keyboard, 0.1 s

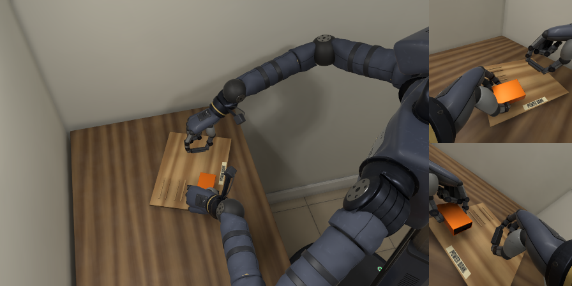R -66 1096 858, -11 98 -19, -94 -16 -29, 28, tips 15 17 124, 15 76 125, 6 45 63, -10 43 56, -22 42 51. L -46 1132 724, 13 76 64, 98 1 -21, 29, tips 15 -16 124, 15 -74 125, 6 -45 63, -10 -42 56, -22 -42 51. Base. Camera 1192, -1 78 63, 100 1 0

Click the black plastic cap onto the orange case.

R> d5 f1 s4 k3 e2 l1 x15 L> x15
